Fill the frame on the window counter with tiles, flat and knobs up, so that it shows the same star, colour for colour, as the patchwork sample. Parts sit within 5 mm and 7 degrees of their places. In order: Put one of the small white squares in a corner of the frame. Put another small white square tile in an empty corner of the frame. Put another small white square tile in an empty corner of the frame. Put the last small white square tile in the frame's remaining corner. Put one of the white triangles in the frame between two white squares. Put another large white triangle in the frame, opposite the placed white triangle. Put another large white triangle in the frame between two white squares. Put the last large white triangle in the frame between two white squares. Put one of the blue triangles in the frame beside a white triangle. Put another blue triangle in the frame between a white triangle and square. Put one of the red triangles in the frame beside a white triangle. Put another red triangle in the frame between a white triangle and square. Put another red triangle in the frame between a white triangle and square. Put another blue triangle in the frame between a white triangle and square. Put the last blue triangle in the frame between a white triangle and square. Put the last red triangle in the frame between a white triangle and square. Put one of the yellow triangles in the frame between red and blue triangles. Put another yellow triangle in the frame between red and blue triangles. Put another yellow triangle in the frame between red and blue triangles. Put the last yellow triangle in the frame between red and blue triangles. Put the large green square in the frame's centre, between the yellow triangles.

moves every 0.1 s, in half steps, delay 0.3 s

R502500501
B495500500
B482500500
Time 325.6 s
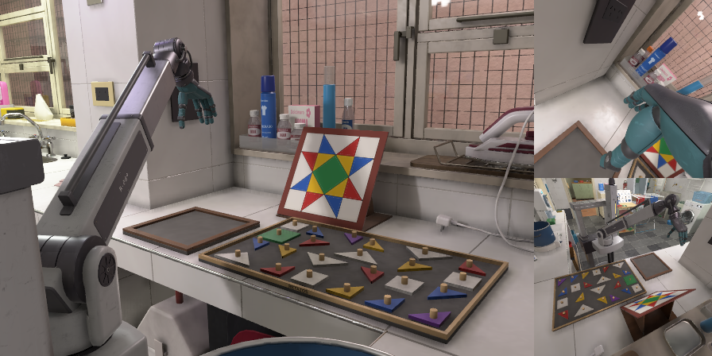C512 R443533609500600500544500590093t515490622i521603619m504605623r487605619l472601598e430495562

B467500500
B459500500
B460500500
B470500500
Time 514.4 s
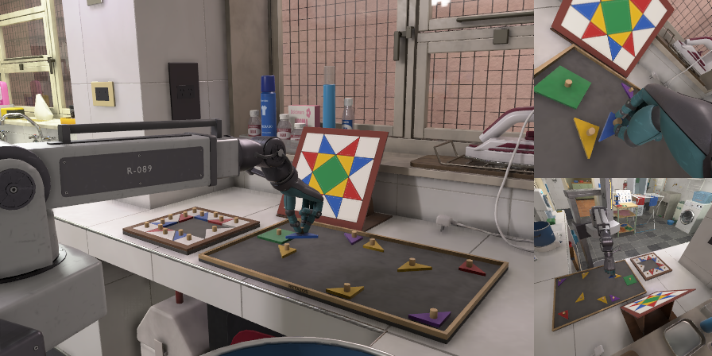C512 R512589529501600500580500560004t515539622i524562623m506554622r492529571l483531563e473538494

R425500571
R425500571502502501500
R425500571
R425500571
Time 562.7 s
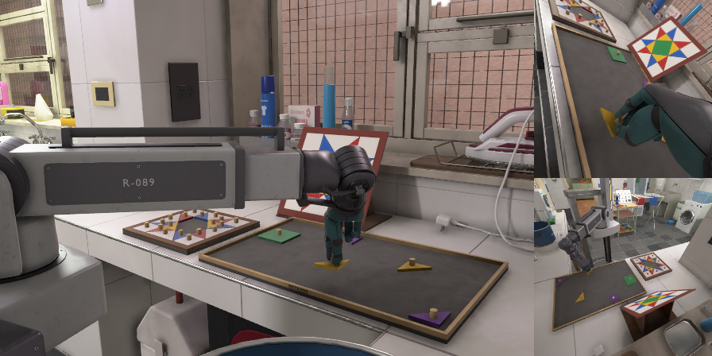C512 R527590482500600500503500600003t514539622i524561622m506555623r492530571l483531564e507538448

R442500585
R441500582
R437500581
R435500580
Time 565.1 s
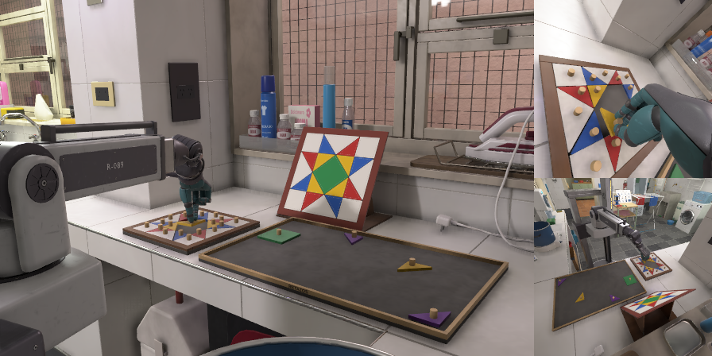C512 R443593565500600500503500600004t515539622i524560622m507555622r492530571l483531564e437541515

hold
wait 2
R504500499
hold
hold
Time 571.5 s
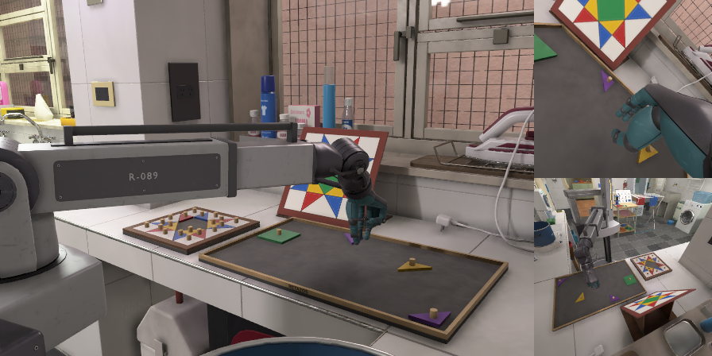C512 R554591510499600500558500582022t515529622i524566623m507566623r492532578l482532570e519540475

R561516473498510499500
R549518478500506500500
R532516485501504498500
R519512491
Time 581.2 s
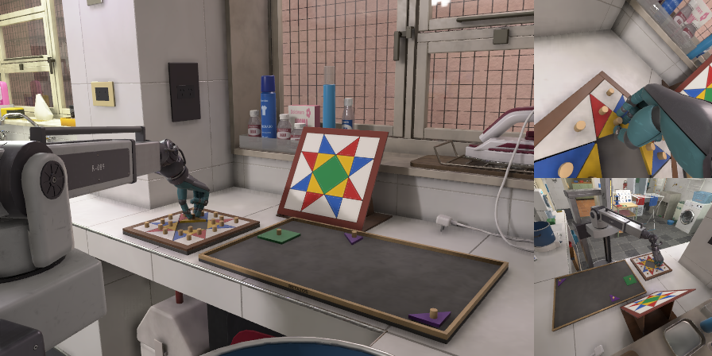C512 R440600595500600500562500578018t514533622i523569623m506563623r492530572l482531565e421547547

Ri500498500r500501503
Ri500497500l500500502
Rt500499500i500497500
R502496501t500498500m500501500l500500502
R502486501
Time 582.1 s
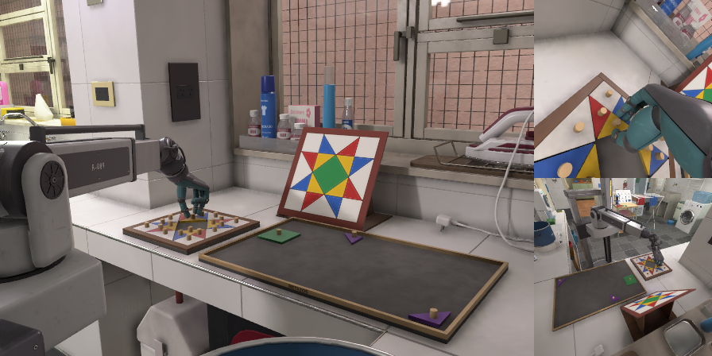C512 R440597595500600500562500578022t515529622i523566623m506566623r492531578l482532570e421544547

R539486477500504500500
R554494467500506500500
R567498460500506500500
R577500455500508500500
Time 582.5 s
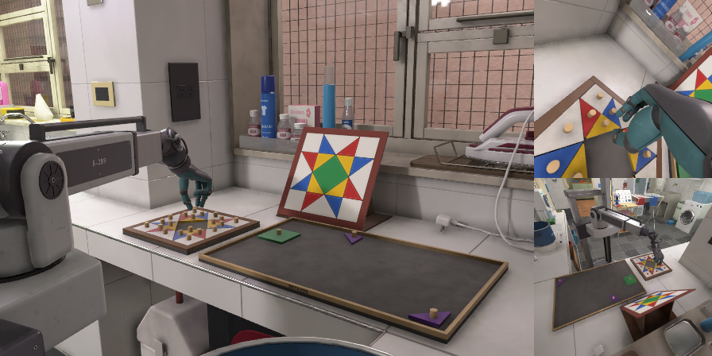C512 R445591592500600500564500577022t515529622i523566623m506566623r492531578l482532570e425540544

R582500452498508499500
R585500451498508499500
R585500451500508500500
R583500450500508500500
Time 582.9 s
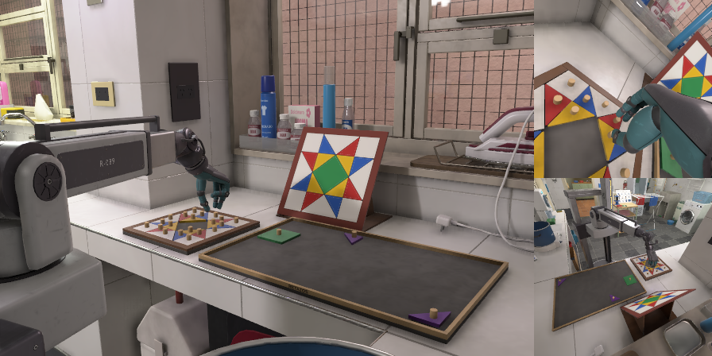C512 R461591582500600500568500573022t515529622i523566623m506566623r492531578l482532570e437539536

R583500450498510499500
R585500451499510497500
R583502450501508498500
R575506454500508500500
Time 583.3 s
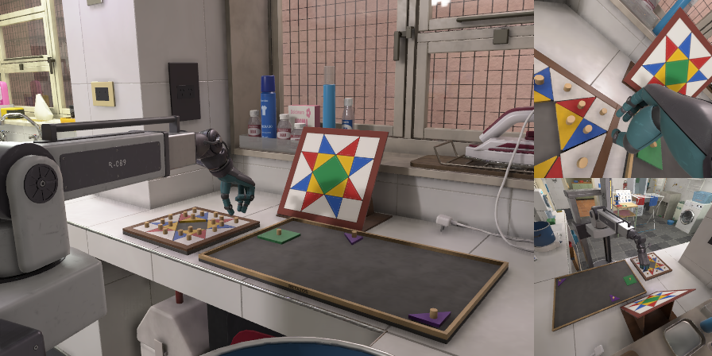C512 R479591571499600500573500569022t515529622i523566623m506566623r492531578l482532570e451539527

R569512459498506499500
R556516467498506499500
R544518474
R531516482501502498500
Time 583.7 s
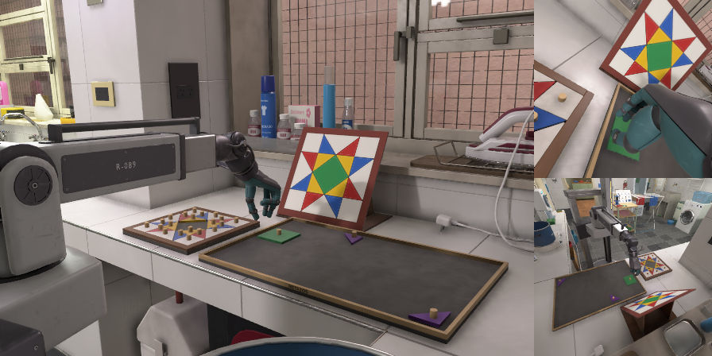C512 R496592561500600500576500565022t515529622i523566623m506566623r492531578l482532570e464540519

R519512491501502498500
R509506497
hold
hold
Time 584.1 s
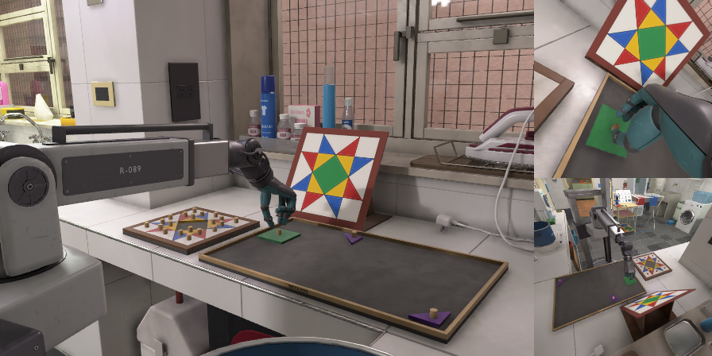C512 R503596556500600500578500563022t515529622i523566623m506566623r492531578l482532570e469543516

R500500500
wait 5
R501512498
R501522496t500501500i500501500m500499500
R503520499t500505500i500497500m500496500
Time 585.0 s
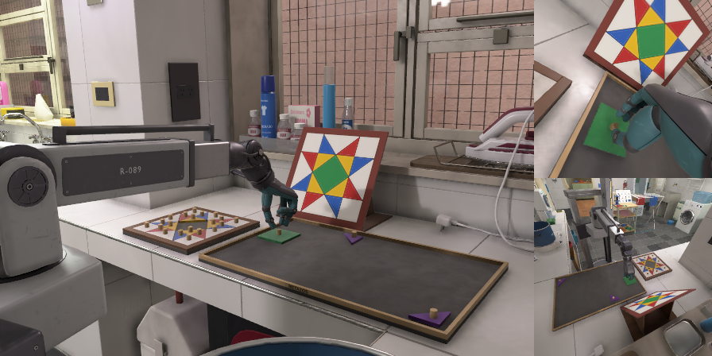C512 R503596556500600500578500563022t515529622i523566623m506566623r492531578l482532570e469543516

R502516501i500497500
Rt500504500i500497500m500496500
Rt500504500i500497500m500496500
Ri500497500m500496500
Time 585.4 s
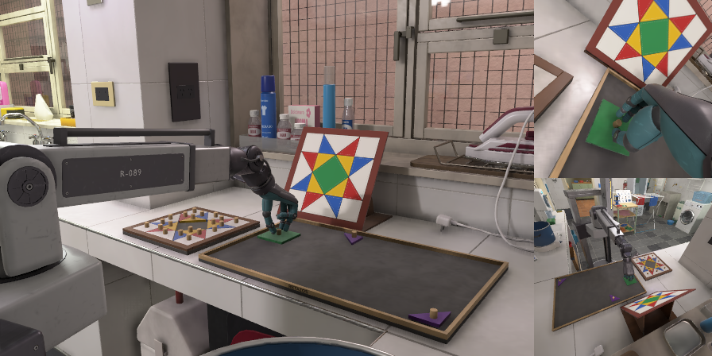C512 R503600556500600500578500563016t515533622i523564623m506563623r492531578l482532570e469547516

Rt500503500i500497499m500496500
Rt500504500i500496499m500496500
Rt500502500i500498500m500495500
Rt500502499i500503501m500499500
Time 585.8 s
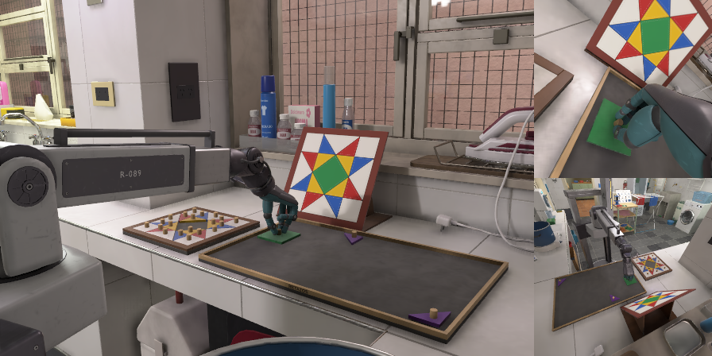C512 R503600556500600500578500563008t515536622i524560622m506558623r492531578l482532570e469547516

R500502500t500505498i499501500m500499499r500499497l501500498
Rt500504498i500501500r500499496l501499496
Rt500505499i500498500m500497499r500499496
R502498501r500499496l501499497
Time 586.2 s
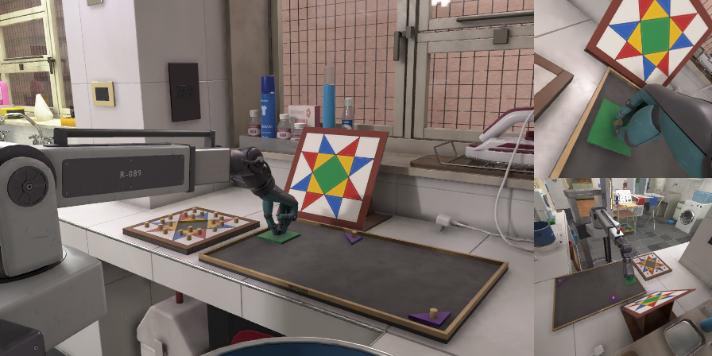C512 R503600555500600500578500563007t515537622i524562623m506557623r492531578l482532570e469547516

R502482501r500499496l501500497
R502466501i499497499
R497460501r500500497
R490462505500496500500
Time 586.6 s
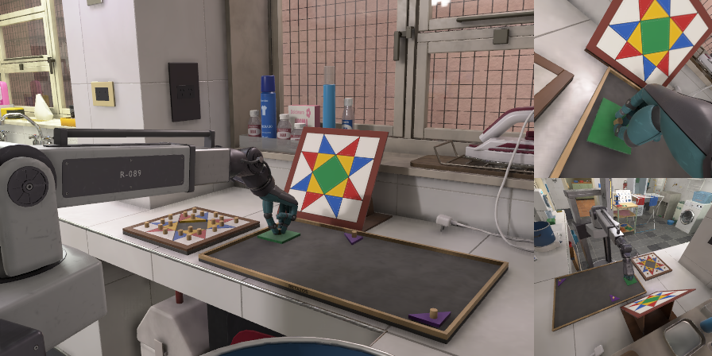C512 R503599555500600500578500563005t515539622i524562623m506556623r492530573l482531565e469546516

R476470511500490500500
R459482517499486502500
R442492526499478502500
R427498532500472500500
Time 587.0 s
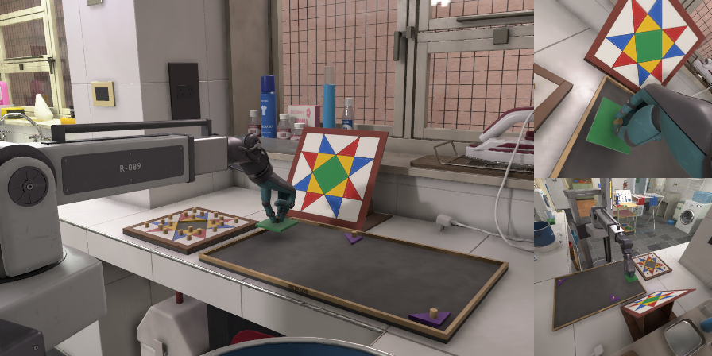C512 R500591557501600500576500565005t515538622i523561622m506556623r492530571l483531563e467539516

R416500532500470500500
R411500535500468500500
R408500538501466503500t500505498
R408500538501464503500r500500498l501500500
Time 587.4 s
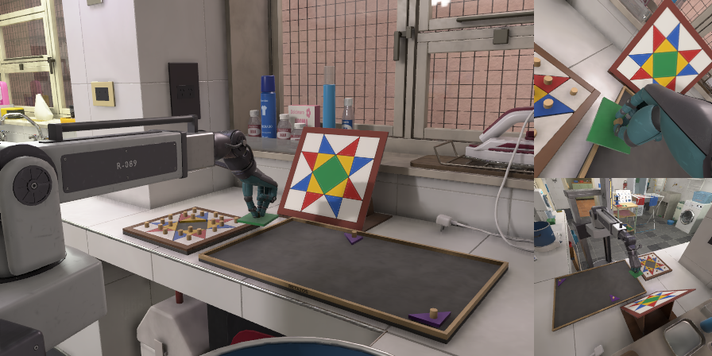C512 R485589563501600500561500579005t515538622i523561622m506556623r492530571l483531563e457538518

R408500538499466502500
R409502536499466502500
R416506534501468503500
R425508531501472503500
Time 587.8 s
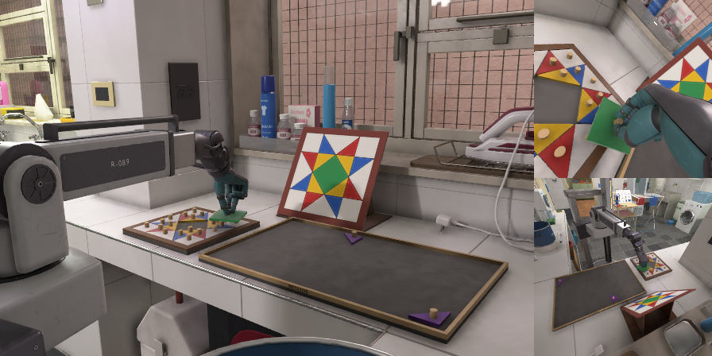C512 R464589571501600499539500592005t515539622i523562622m506556623r492530570l483531563e446538522

R440512525501476503500
R454514521502482501500
R469512513500488500500
R481510509499492502500
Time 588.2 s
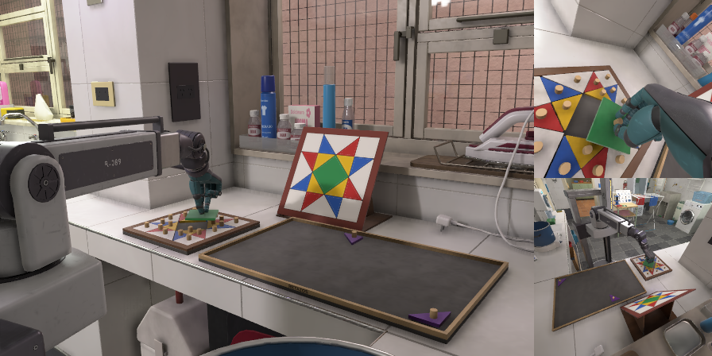C512 R447591578500600500518500598005t515539622i523562622m506556623r492530570l483531563e437539527

R492506504
hold
hold
hold
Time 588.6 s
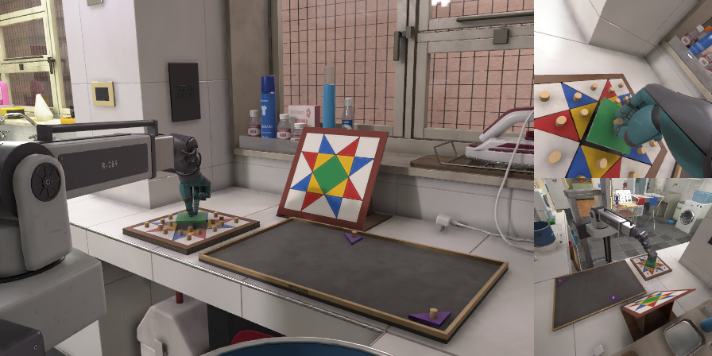C512 R442593580500600500512500599005t515539622i523562622m506556623r492530570l483531563e434541529

hold
hold
R504498501
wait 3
R503510499
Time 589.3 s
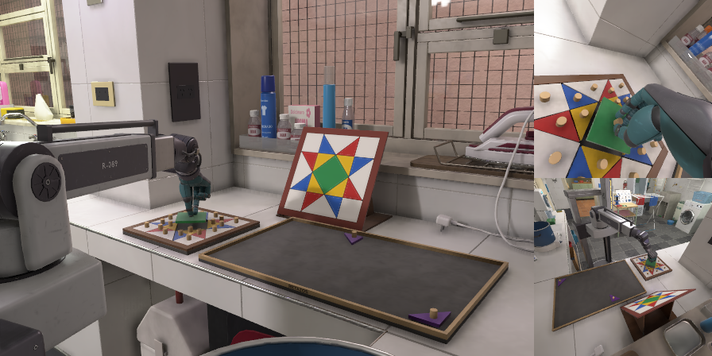C512 R442593580500600500512500599005t515539622i523562622m506556623r492530570l483531563e435541529

R504520499499500497500
R504520499
R502514501
R502514501
R502514501
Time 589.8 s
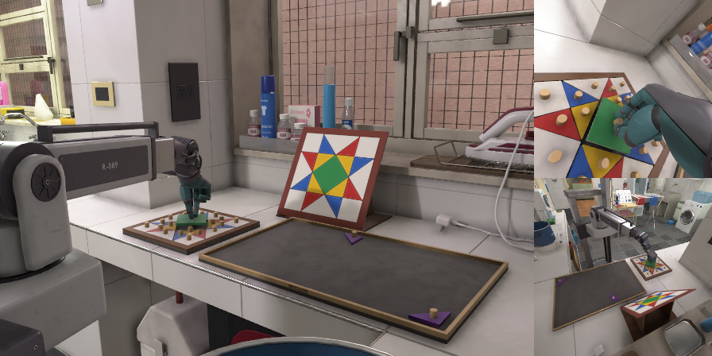C512 R442596580501600499512500599005t515539622i523562622m506556623r492530570l483531563e434543529

R500510500
R500504500
R502502501
R502502501t500503499i500498500m500499499r500500499
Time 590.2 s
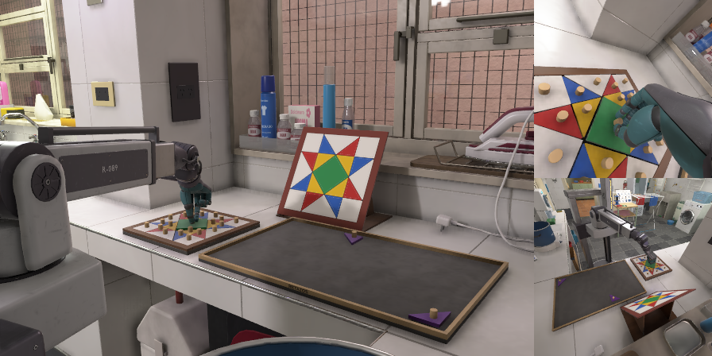C512 R442599580501600499512500599005t515539622i523562622m506556623r492530570l483531563e434546529

Rt500501500i500499500m500499500r500500499
Rt500499500i500500499m500501500r499500500
Ri500501500r499500500
Rt500499500m500501500r500500499
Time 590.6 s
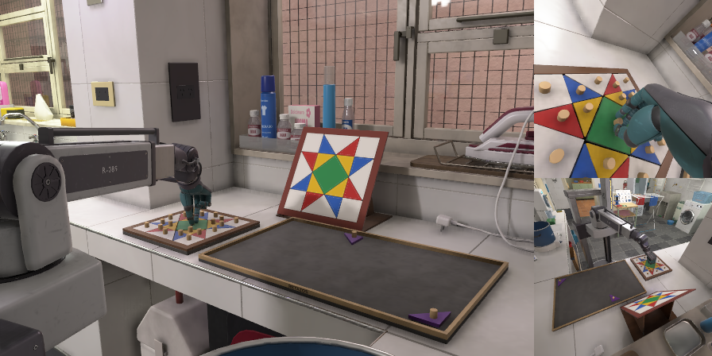C512 R442600580501600499512500599005t515539622i524562623m507556623r492530570l483531563e434546529

Rt500499500i500502500m500502500r500500499
Rt500497500i500503500m500503500
Rt500494500i500505500m500507500r500500502l500500502
Rt500494500m500507500r500501503l500500504
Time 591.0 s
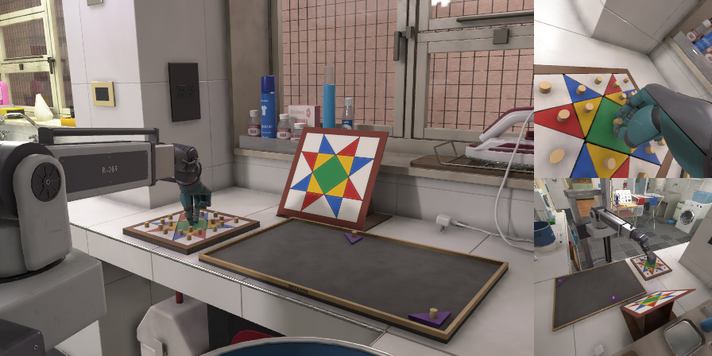C512 R442600580501600500512500599008t515537622i524563623m507557623r492530571l483531563e434546529

Rl500501506
Rr499501503l500501505
Ri500499500r499501503l500501502
Ri500498500l500501502
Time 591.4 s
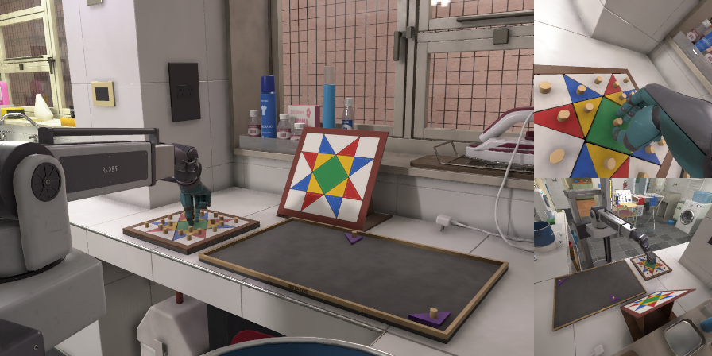C512 R442600580501600500512500599020t515531622i524568623m507565623r492531574l482531567e434546529

Ri500497500r500500502l500501502
hold
R503498499
R503488499501500503500
R502472501t500497500i500502500m500502500
R501458498t500494500i500506500m500505500
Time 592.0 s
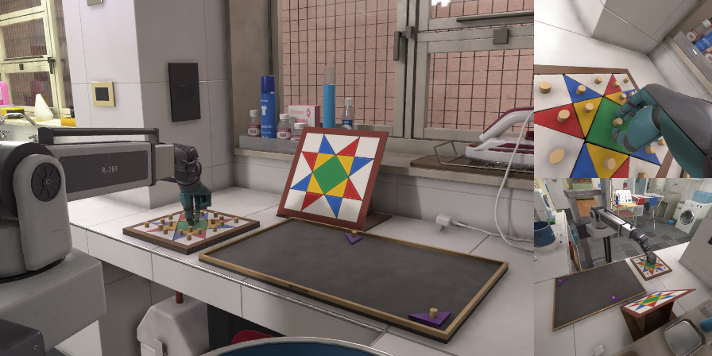C512 R442599580501600500512500599020t515530622i524565623m507565623r491531578l481532570e434546529

R500446494t500498500i500502500m500501500
R498430485t500497500i500503500m500503500
R497422476t500494500i500505500m500506500
R493420468t500491500i500509500m500509500
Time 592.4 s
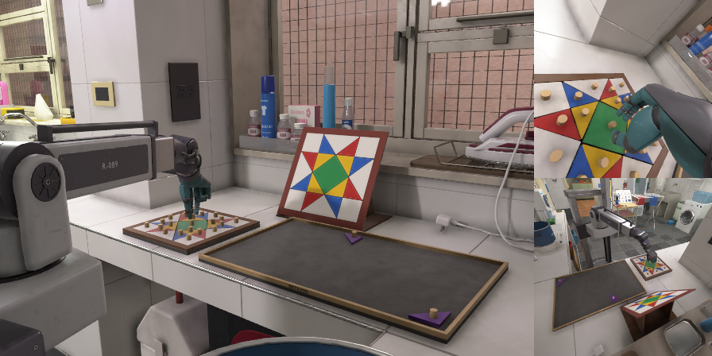C512 R442590579500600500512500599027t515526622i524569623m507569623r491531578l482532570e434539528

R492424464t500489500i500510500m500510500
R491434462t500489500i500511500m500511500
R490442463t500489500i500511500m500511500
R494456471t500489500i500510500m500511500
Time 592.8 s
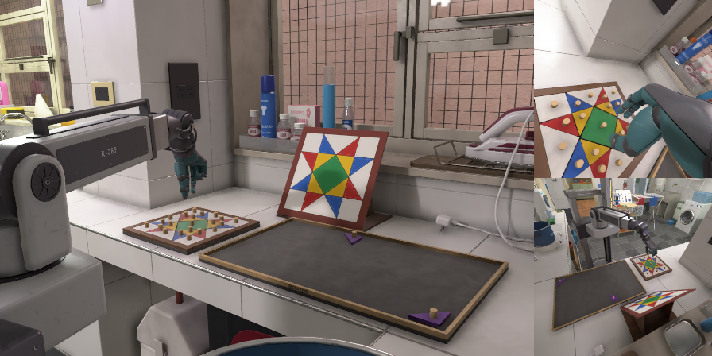C512 R440573572500600500512499599044t515518622i524577623m507577623r491531578l482532570e433524521

R498472480t500489500i500510499m500511500
R499486489t500489500i500510498m500511500
Rt500489500i500510498m500511500
Rt500489500i500509498m500510500
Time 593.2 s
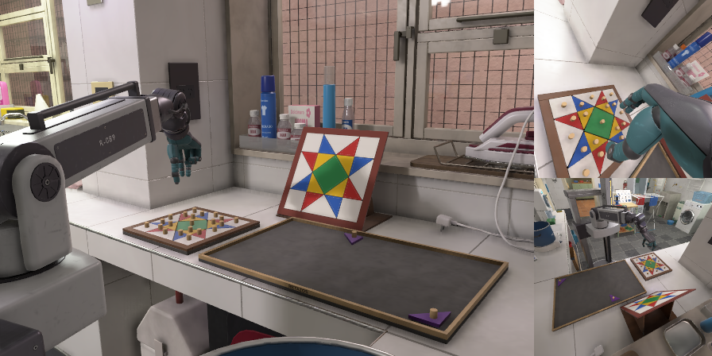C512 R438563566500600500512499599072t515504622i524591622m507592623r491531578l482532570e431516515

Rt500493500i500506498
hold
hold
hold
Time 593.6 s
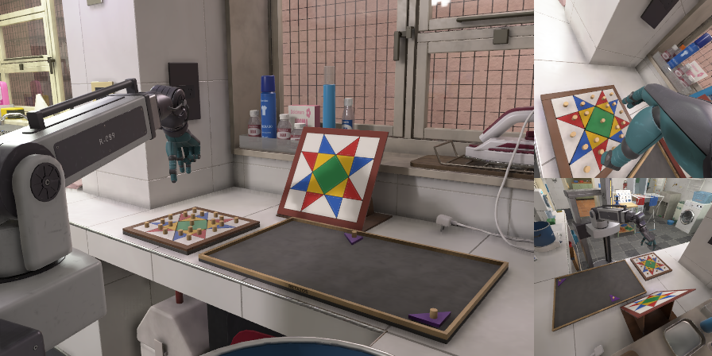C512 R438562565500600500512500599093t515491622i524602619m507604623r491531578l482532570e431516514

hold
hold
hold
hold
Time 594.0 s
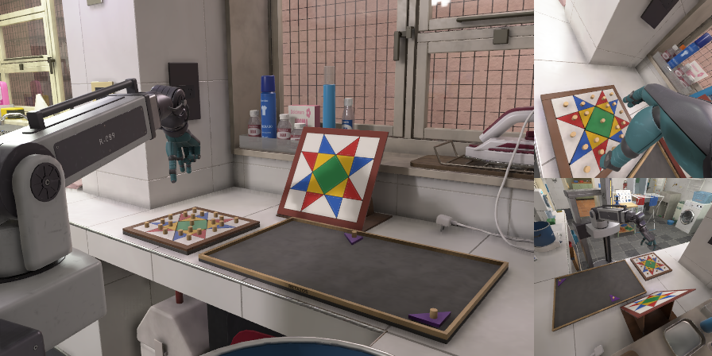C512 R438562565500600500512500599093t515490622i524604619m507605623r491531578l482532570e431516514

hold
hold
hold
hold
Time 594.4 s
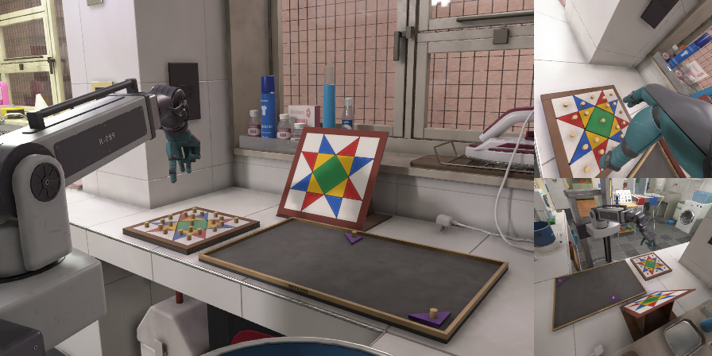C512 R438562565500600500512500599093t515490622i524604619m507605623r491531578l482532570e431516514

done
